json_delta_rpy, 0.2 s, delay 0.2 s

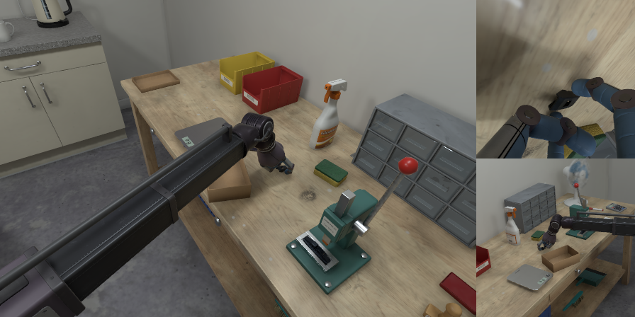R 309 -911 11, -1 -46 -89, 0 -89 46, 41, tips 0 29 102, 25 14 147, -24 14 147. Camera -171 -391 673, 61 -44 -67, -56 -83 4

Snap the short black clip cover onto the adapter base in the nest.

{"arm": {"grip": 0.25, "index": {"index_x": -2.0, "index_y": -0.5, "index_z": 0.8}, "middle": {"middle_x": 2.0, "middle_y": -0.1, "middle_z": 0.8}}}
